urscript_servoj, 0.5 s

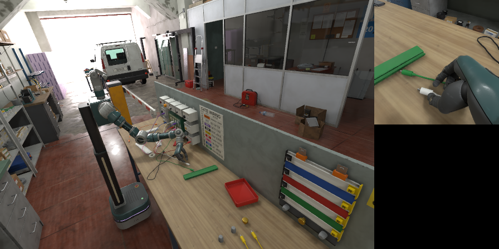R joints 33 18 27 59 -49 -92 136, 470 -611 898, 23 -54 -81, -93 -35 -3, 6, tips 16 32 123, 16 62 125, 7 43 73, -10 40 65, -21 39 59. Torso joints 801. Base. Camera -6 -1667 1763, 40 81 -44, 86 -49 -11
servoj([0.5691, 0.3227, 0.4789, 1.0258, -0.8553, -1.6071, 2.3707])
rq_move(240)
set_thumb([0.016, 0.032, 0.123])
set_index([0.016, 0.062, 0.125])
set_middle([0.007, 0.043, 0.073])
set_ring([-0.010, 0.040, 0.065])
set_little([-0.021, 0.039, 0.059])
set_torso([0.801])
set_base([0.000, 0.000, 0.0000])

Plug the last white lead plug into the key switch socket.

servoj([0.5917, 0.3429, 0.4788, 0.8973, -0.8531, -1.5236, 2.4409])
rq_move(225)
set_thumb([0.015, 0.028, 0.124])
set_index([0.015, 0.065, 0.126])
set_middle([0.007, 0.043, 0.074])
set_ring([-0.010, 0.040, 0.066])
set_little([-0.021, 0.039, 0.060])
